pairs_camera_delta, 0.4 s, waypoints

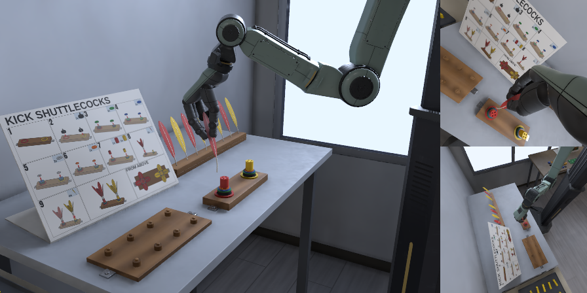R -29 -39 1133, 26 96 14, -85 16 50, 0, tips 20 47 149, 31 66 150, 8 65 150, -13 49 77. Base. Camera 1344, 1 -95 -31

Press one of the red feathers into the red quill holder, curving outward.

position x=+6 y=+2 z=-4 rotation rx=-0.4 ry=+0.0 rz=-0.4 thumb thumb_x=-1 thumb_y=+3 thumb_z=-1 index index_x=+0 index_y=-1 index_z=+0 middle middle_x=+0 middle_y=-2 middle_z=-1 ring ring_x=+0 ring_y=+0 ring_z=+0 | base forward=+0 left=+0 turn_left=+0.0
